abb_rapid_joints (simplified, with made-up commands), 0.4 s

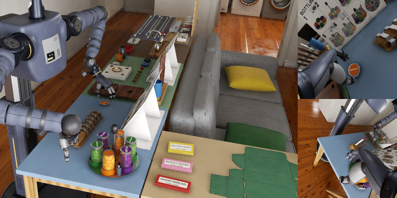R joints 62 68 -76 94 115 -90 -108, 399 -341 173, 0 0 -100, -64 77 0, 66, tips 15 6 124, 24 87 126, 7 87 125, -10 41 66, -21 39 60. L joints 9 92 -91 134 -42 -50 120, 215 348 47, 3 0 -100, -100 0 -3, 67, tips 15 -6 124, 24 -87 126, 7 -87 126, -10 -40 66, -21 -39 60. Torso joints 770. Base. Camera 1057 -1274 1034, -29 83 -48, 93 36 7
T_ROB_R: MoveAbsJ [62.4,68.4,-76.0,94.2,114.9,-89.7,-107.6], v10, fine, tool0;
T_ROB_R: g_MoveTo 66.5;
T_ROB_R: Set_thumb [15.0,5.8,124.4];
T_ROB_R: Set_index [24.2,87.0,125.7];
T_ROB_R: Set_middle [6.5,87.4,125.5];
T_ROB_R: Set_ring [-9.8,40.6,66.4];
T_ROB_R: Set_little [-21.4,38.7,59.7];
T_ROB_L: MoveAbsJ [9.1,91.7,-91.2,133.5,-41.9,-49.9,119.7], v10, fine, tool0;
T_ROB_L: g_MoveTo 66.5;
T_ROB_L: Set_thumb [14.9,-5.9,124.4];
T_ROB_L: Set_index [24.0,-87.3,125.7];
T_ROB_L: Set_middle [6.7,-87.5,125.6];
T_ROB_L: Set_ring [-9.7,-40.0,65.9];
T_ROB_L: Set_little [-21.4,-38.8,59.5];
Set_torso [770.2];
Set_base [0.0,0.0,0.0];

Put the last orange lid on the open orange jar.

T_ROB_R: g_MoveTo 66.8;
T_ROB_R: Set_thumb [15.2,5.7,124.3];
T_ROB_R: Set_index [24.2,87.2,125.7];
T_ROB_R: Set_middle [6.5,87.6,125.5];
T_ROB_R: Set_ring [-9.8,40.6,66.5];
T_ROB_R: Set_little [-21.2,38.7,59.7];
T_ROB_L: MoveAbsJ [8.5,87.9,-91.4,129.8,-42.7,-50.4,120.2], v60, fine, tool0;
T_ROB_L: g_MoveTo 57.5;
T_ROB_L: Set_thumb [14.9,-10.4,124.4];
T_ROB_L: Set_index [24.0,-84.3,125.7];
T_ROB_L: Set_middle [6.7,-83.0,125.6];
T_ROB_L: Set_ring [-9.8,-40.1,65.8];
T_ROB_L: Set_little [-21.1,-39.2,59.6];
